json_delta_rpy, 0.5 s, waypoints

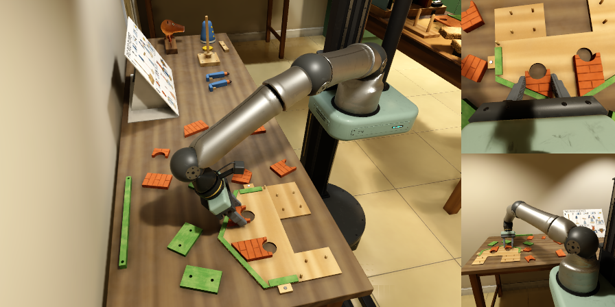R 379 -501 27, 0 53 -85, 100 -1 0, 52. Base. Camera 926 -638 690, -76 16 -63, 21 98 0

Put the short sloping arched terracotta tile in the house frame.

{"arm": {"position": {"x": -0.2, "y": -1.0, "z": -4.4}, "grip": 0.57}}
